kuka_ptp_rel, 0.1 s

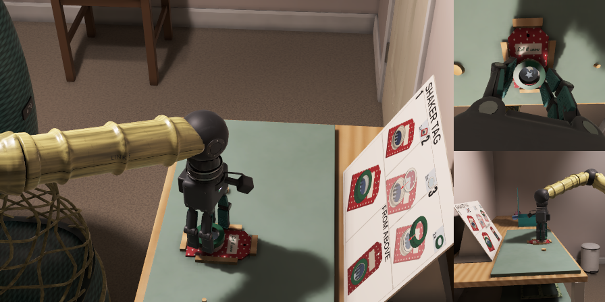R joints 140 52 39 110 -65 -74 -123, 684 -335 54, 0 0 -100, -27 -96 0, 58. Torso joints 416. Camera 896 -1305 1092, -13 75 -65, 99 15 -3

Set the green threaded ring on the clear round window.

PTP_REL {A1 -0.10, A2 0.00, A3 -0.06, A4 -0.05, A5 -0.06, A6 0.11, A7 -0.05}
GRIP(50.4)
